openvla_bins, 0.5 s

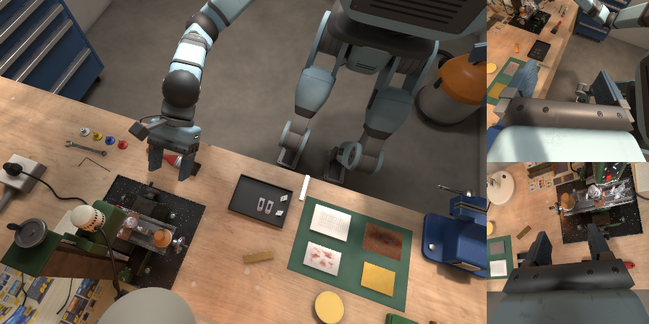R -161 15 602, -22 93 29, -94 -28 21, 62. L 433 -158 491, -92 5 38, 13 -90 42, 94. Camera 763, 1 -41 -91

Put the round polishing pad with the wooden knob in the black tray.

115 204 126 149 132 153 168 128 128 128 128 128 128 255
